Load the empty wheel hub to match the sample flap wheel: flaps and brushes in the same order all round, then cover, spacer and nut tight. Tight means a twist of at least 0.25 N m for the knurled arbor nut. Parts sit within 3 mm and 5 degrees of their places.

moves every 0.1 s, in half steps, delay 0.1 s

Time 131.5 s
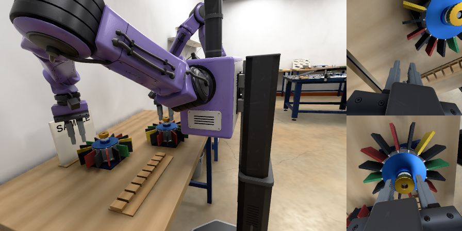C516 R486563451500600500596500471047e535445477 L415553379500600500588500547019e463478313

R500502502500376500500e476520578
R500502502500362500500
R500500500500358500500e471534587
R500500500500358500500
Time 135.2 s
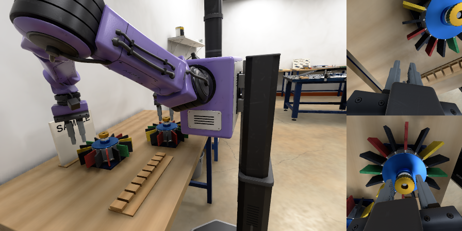C516 R486563451500600500599500485038e514512530 L415553380500600500588500547019e463478313

R500500500500602500490
R500500500500624500490e504454500
R500500500500638500490
R500500500500642500500e506452498
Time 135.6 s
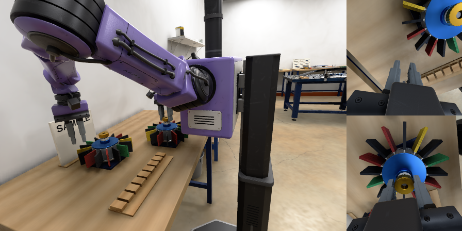C516 R486563451500600500571500430038e515505530 L415553380500600500588500547019e463478313

R500500500500642500500
R500500500500642500500
R500500500500642500500e507444489
R500500500500642500500
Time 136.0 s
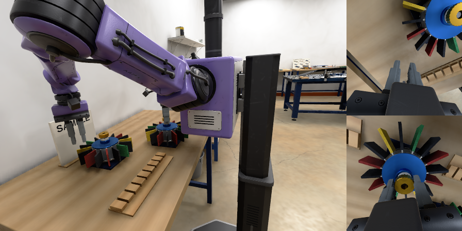C516 R486563451500600500492500400038e516495528 L415553380500600500588500547019e463478313

R500500500500642500500e509448487
R500500500500642500500
R500500500500642500500e510446481
R500500500500642500500
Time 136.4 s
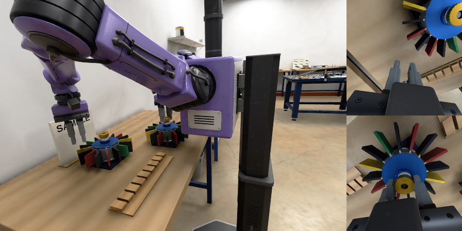C516 R486563451500600500418500442038e518485525 L415553380500600500588500547019e463478313

R500500500500642500500e510446475
R500500500500642500500
R500500500500642500500e513444467
R500500500500642500500
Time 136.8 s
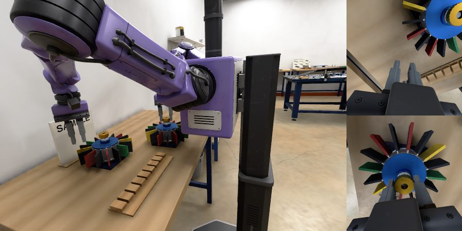C516 R486563451500600500403500526038e520474520 L415553380500600500588500547019e463478313

R500500500500642500500e517442458
R500500500500642500500
R500500500500642500500e518440448
R500500500500642500500
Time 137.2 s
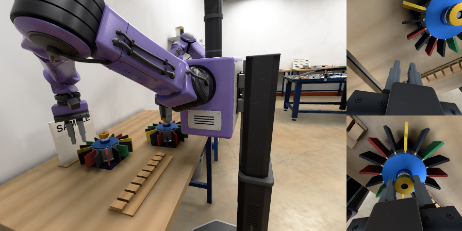C516 R486563451500600500448500586038e522466514 L415553380500600500588500547019e463478313

R500500500500642500500e523442436
R500500500500642500500
R500500500500642500500e524448424
R500500500500642500500
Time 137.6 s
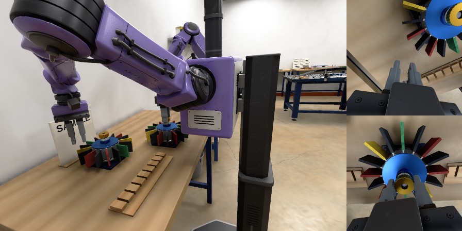C516 R486563451500600500543500590038e527454500 L415553380500600500588500547019e463478313

R500500500500642500500e525458418
R500500500502642500500
R500500500502642500500e527472415
R500500500502636500500
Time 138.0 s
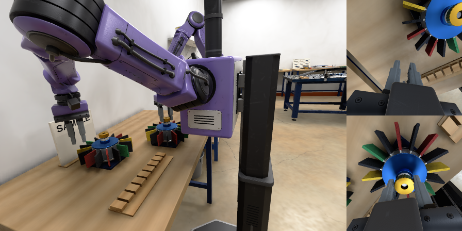C516 R486563451500600500597500524038e532447485 L415553380500600500588500547019e463478313

R500498500500612500500
R500498500500580500500
R500498500500544500500
R500498500500514500510
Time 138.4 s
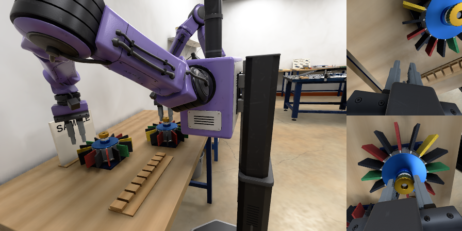C516 R486563451500600500593500464038e534445476 L415553380500600500588500547019e463478313

R500498500500474500509
R500500500500438500500e487506537
R502500500500402500500
R500500500500378500500e476520574
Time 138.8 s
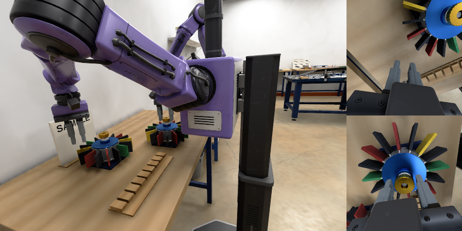C516 R486563451500600500597500478047e533445480 L415553379500600500588500547019e463478313

R500500502500366500500
R500500500500362500500e473534585
R500500500500362502500
R500500500500362502500e473544583
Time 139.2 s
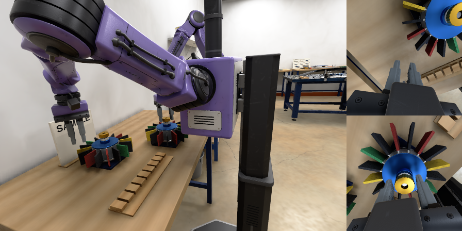C516 R486563451500600500583500556047e529451494 L415553380500600500588500547019e463478313

R500502500500364500500
R500500500500364500500e472556575
R500500500500364500500
R500500502500362500500e477560564
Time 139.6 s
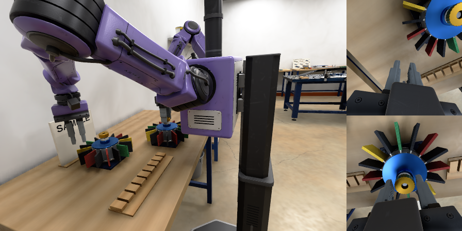C516 R486563451500600500513500599047e524460508 L415553379500600500588500547019e463478313

R500500500502362500500
R500500500500362500500e478562552
R500500500500362500500
R500502500500364500500e486564545
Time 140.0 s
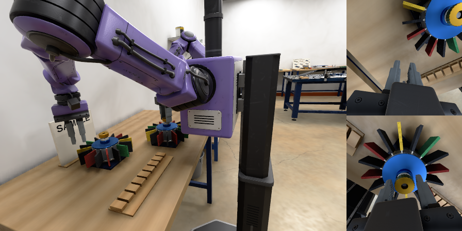C516 R486563451500600500433500575047e521470517 L415553379500600500588500547019e463478313

R500502500500362502500
R502500500500362502500e487562533
R502500500500362500500
R500500500500362500500e486558525
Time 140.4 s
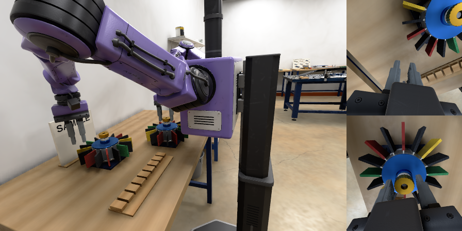C516 R486563451500600500400500499047e519481524 L415553380500600500588500547019e463478313

R500500500500364500500
R500500500500362500500e490558521
R500500500500362500500
R500500500500362500500e491558515
